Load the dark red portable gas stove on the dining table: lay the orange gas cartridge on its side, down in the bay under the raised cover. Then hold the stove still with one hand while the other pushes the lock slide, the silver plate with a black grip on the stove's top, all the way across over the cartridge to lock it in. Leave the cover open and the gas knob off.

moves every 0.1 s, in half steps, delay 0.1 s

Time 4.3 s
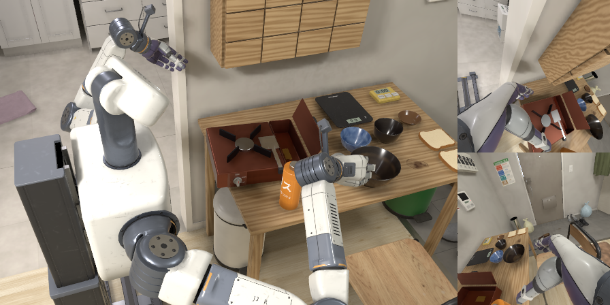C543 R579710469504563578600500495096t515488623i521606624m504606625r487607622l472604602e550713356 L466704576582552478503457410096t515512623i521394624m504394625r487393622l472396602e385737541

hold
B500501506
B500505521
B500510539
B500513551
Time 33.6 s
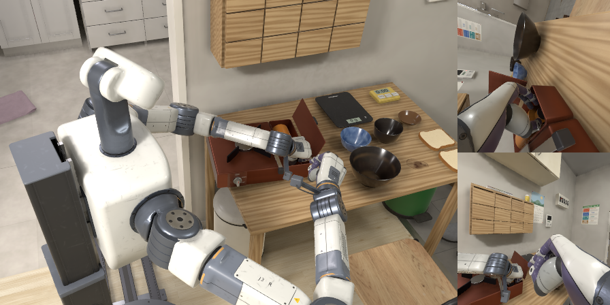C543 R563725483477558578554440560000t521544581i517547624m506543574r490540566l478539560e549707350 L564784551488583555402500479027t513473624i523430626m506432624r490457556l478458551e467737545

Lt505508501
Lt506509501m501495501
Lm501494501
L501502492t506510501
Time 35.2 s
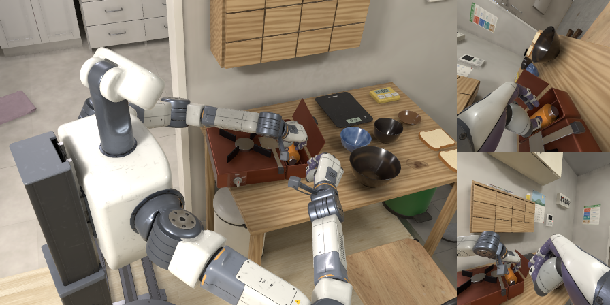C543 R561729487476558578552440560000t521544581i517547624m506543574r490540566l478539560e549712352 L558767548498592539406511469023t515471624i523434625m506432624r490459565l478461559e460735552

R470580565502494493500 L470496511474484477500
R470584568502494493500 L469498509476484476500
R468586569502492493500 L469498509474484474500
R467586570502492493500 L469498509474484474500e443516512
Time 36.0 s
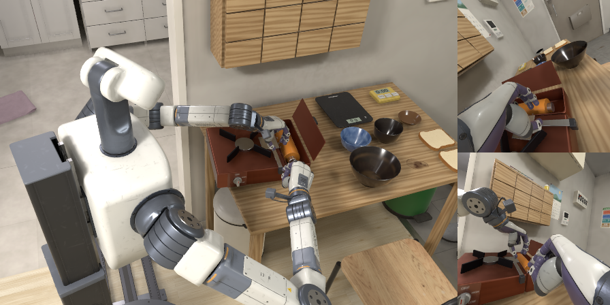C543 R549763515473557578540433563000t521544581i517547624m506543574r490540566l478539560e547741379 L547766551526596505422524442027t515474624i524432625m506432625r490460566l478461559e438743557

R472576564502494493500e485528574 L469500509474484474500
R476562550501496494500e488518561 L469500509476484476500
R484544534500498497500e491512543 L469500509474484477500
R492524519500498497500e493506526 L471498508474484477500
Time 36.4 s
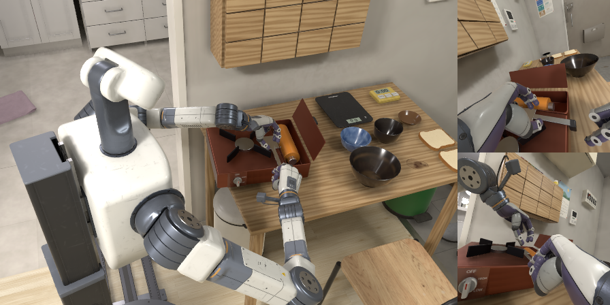C543 R544777527473557577535431563000t521544581i517547624m506543574r490540566l478539560e544747394 L541766553542590492434525429027t515474624i524432625m506432625r490460566l478461559e426747557

R498510507e496504511 L472500507477486478500
Re498502501 L478500505482490481500
L484502503488494489500
L493500503493496495500
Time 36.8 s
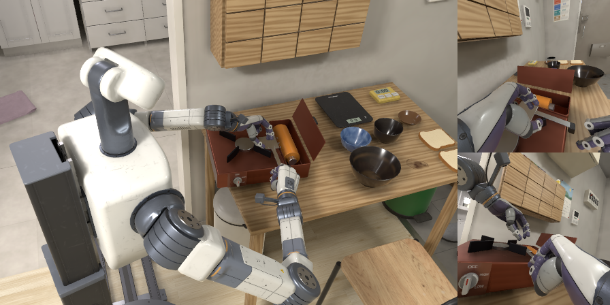C543 R543780528473557577533430564000t521544581i517547624m506543574r490540566l478539560e543748398 L537765553556581483444522420027t515474624i524432625m506432625r490460566l478461559e416750555

L497500503497498497500
L500500500499498498500
hold
hold
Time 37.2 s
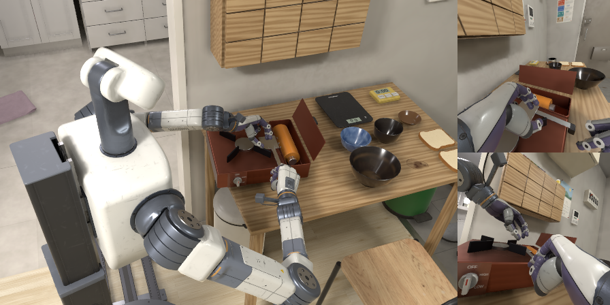C543 R543779528473557577534430564000t521544581i517547624m506543574r490540566l478539560e543748398 L536766554557580483446521419027t515474624i524432625m506432625r490460566l478461559e414750554

L500500500
hold
hold
R501502504 L500508500t501497500i500501500m500501500
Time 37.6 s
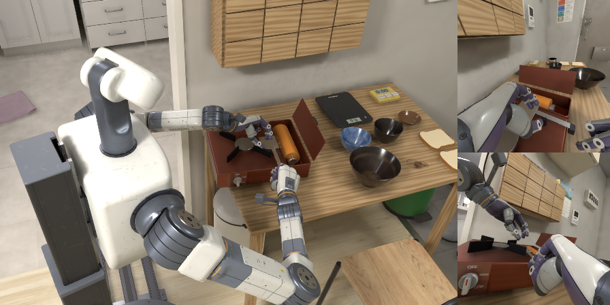C543 R543779528473557577534430564000t521544581i517547624m506543574r490540566l478539560e543748398 L536765554557580483446521419027t515474624i524432625m506432625r490460566l478461559e414751554

R500506510 L500518500t501493499i500503499m500503499r500500498l501500499
R500510516 L500532500t501498500i500501500m500501500r499500500l501500500
R502514519500502500500 L500540500t500502500r500500501
R507512518 L500544500l500500501
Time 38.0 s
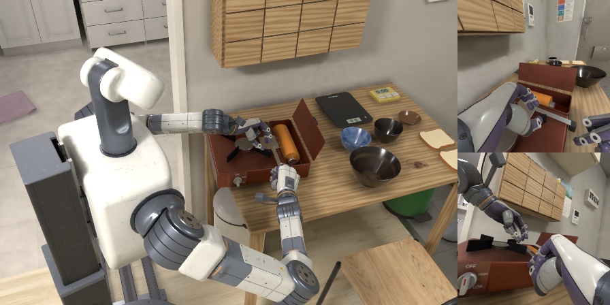C543 R543781530473557577534431564000t521544581i517547624m506543574r490540566l478539560e543748400 L536770554557580483446521419021t515470624i524434625m506433625r490460565l479461559e413752553

R510508512 L500540500
R511504507 L502530499
R505502503 L500522497497500500500t500496500i500504500m500505500
R504500502 L499516498
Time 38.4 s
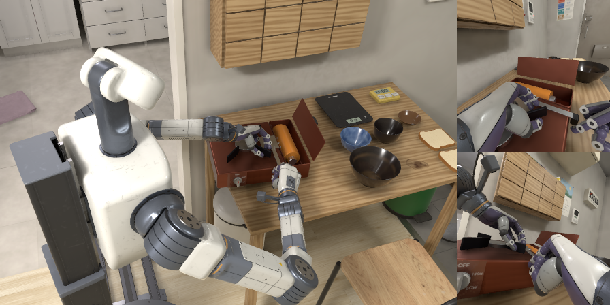C543 R545782533473557577534430563000t521544581i517547624m506543574r490540566l478539560e543748403 L536776554558580483446522419025t515473624i524433625m506433625r490460565l479461560e412755551

L499518498498500501500i500505500m500505500
Lt500497500i500505500m500505500
Li500505500m500505500
Lt500497500i500505500m500505500
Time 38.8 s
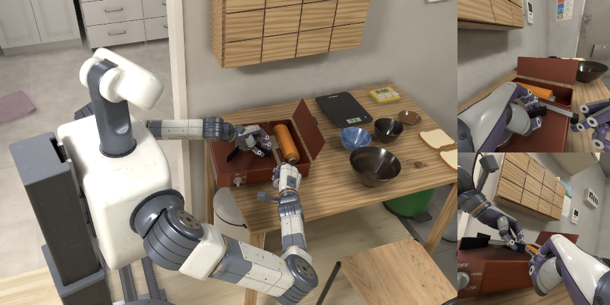C543 R545782533473557577534430563000t521544581i517547624m506543574r490540566l478539560e543748404 L536776554557580483445522419013t515468624i524440625m506440625r490459565l479461560e413755551

Lt500497500i500505500m500505500
Lt500497500i500505500m500505500
Lt500497501m500505500
L499516498t500497501i500500499m500501500
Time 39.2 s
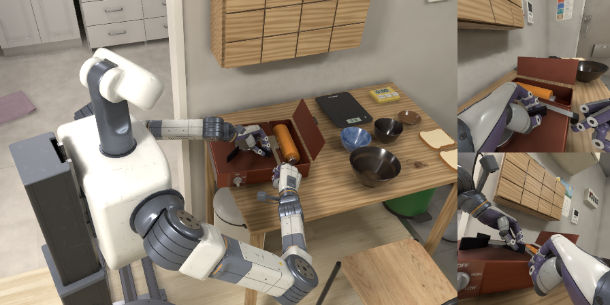C543 R545782533473557578534430563000t521544581i517547624m506543574r490540566l478539560e543748404 L536776554557580483445522419005t515465624i524444626m506446626r490459565l479461560e413755551

Lt500496500
Lt500494498i499505499m500504498r500500501
Lt501482493i497512497m499511495r500500499l500500498
Lt503472487i496517494m499516492r500500497
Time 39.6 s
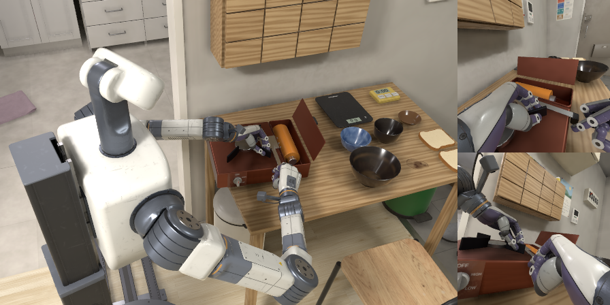C543 R545782533473557578534430563000t521544581i517547624m506543574r490540566l478539560e543748404 L536777554557580483445522419003t515463625i524444626m506446626r490459565l479461560e413755551

R501502502 Lt503470485i496518492m498516491r500500497l501500497
R501502502 Lt503469485m500516491r500500497
Lr500500497l501499498
Li491517492l501499498
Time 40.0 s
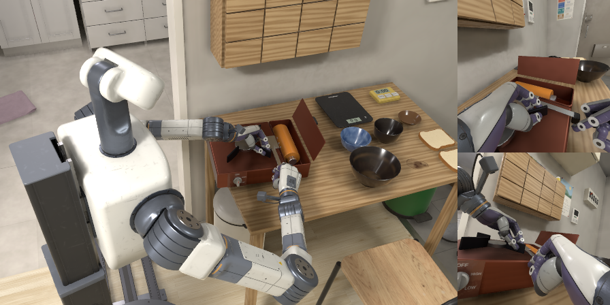C543 R545782533473557577534430563000t521544581i517547624m506543574r490540566l478539560e543748404 L536777554557580483446521419000t518462624i529446626m507448625r490458561l479461556e412755551

Lr500499497l500500498
Lt500470485i492518492l500500498
R504502502
R510502502 Lr500499498l500499498
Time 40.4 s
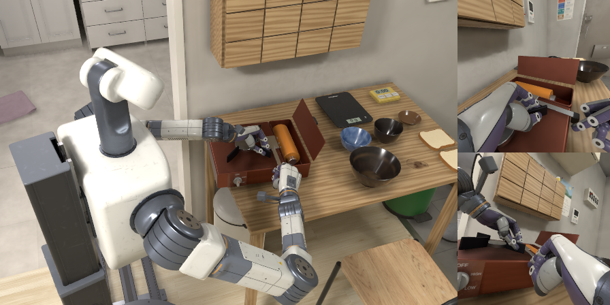C543 R545782533473557577534430563000t521544581i517547624m506543574r490540566l478539560e543748404 L536777554558580482446521419000t518461624i526446626m506448626r490458558l479460554e412755550

R518500503
R529500505
R536502507 Lt498470486l500499499
R542502507
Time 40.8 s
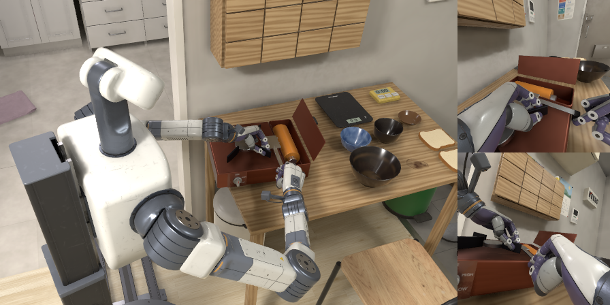C543 R549782534473557578534430563000t521544581i517547624m506543574r490540566l478539560e544746405 L536777554558580482446521419000t519462624i529446626m506448626r490457556l478459552e412755550

R540502509
R540502509
R539500507
R533502506
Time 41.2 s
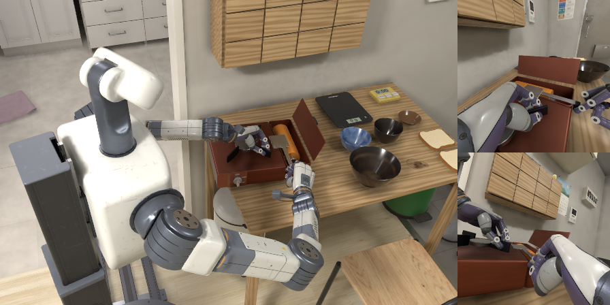C543 R558782535473557577534430563000t521544581i517547624m506543574r490540566l478539560e546741410 L536777554558580482446521419000t519462624i529446626m506448626r490457556l478458551e412755550

R528502506 Lt498470485i491519491l500500499
R524502504i500502501e505482522
R518500503
R518502503498500501500
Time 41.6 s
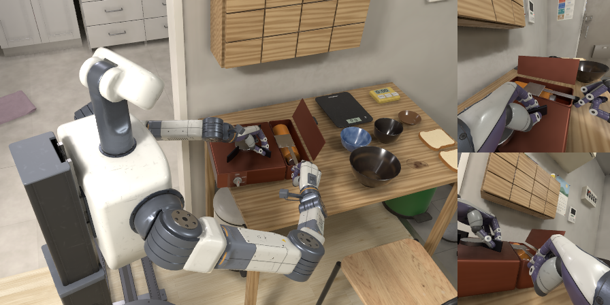C543 R562782536473557577534430563000t521544581i518544623m506543574r490540566l478539560e547738414 L536777554558580482446521419000t517461624i521445626m506447626r490457556l478458551e412755550

R515502503 Lt499472486
Ri498508503
Ri498509503 Lt498473487
Ri498510503
Ri498509503
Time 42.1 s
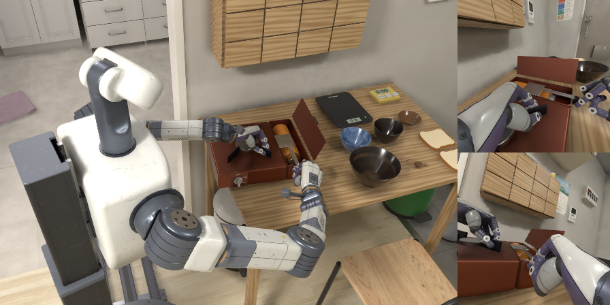C543 R563782536472557577534431564000t521543581i518544623m506543574r490540566l478539560e548736416 L536777554558580482446522419000t517460623i521445626m506447626r490457556l478458551e412755550

Ri498507502 Lt497479491i499516493m499513493
R507502499i497510503 Lt499493497i500505498m500505498
R502502499 Lt500501500i500499500m500499500
R492500496i497513504 Lt500503500i500497500m500497500
R485494491i497512503 Lt499505500i499496500m500496499
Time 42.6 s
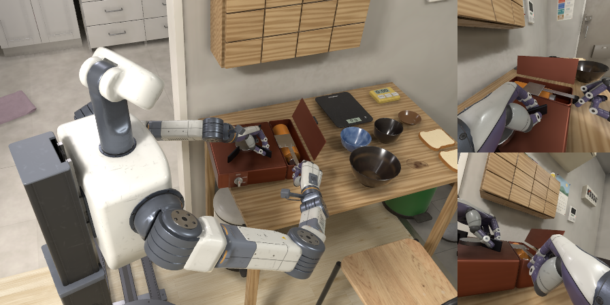C543 R563783536473558577534431564000t521544581i518546624m506543574r490540566l478539560e548736415 L536777554558580482446521419002t518462624i521443626m507445627r490456556l478458551e412755550

R483484483 L500504497t498518500i500488499m500481498r500503503l501501504
R486472470i500499500 L500496497t498528500i501475499m499472498r500502505l500501503
R487452464i501495499 L503478497i502475499m500472498r500501507l501502505e504488512
R487436462 L503460500t498519500i502484500m499486500r500501507l500501503
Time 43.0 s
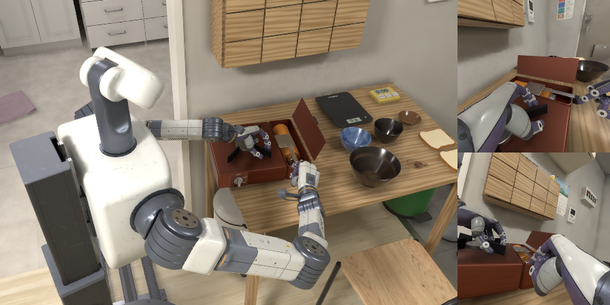C543 R560778532473558577534431564000t521544581i516555626m506543574r490540566l478539560e549737408 L536777554557580482445521419043t516482624i521425626m507423625r490459560l478459554e412755550

R484426464i501495498 L501444502t499507500i502494500r500501504
R481424469 L498438501t500501500m500501501r500500502l500500502
R484440480i500497499 L500446500i501500500r500500501
R492460486i500497499 L500462500
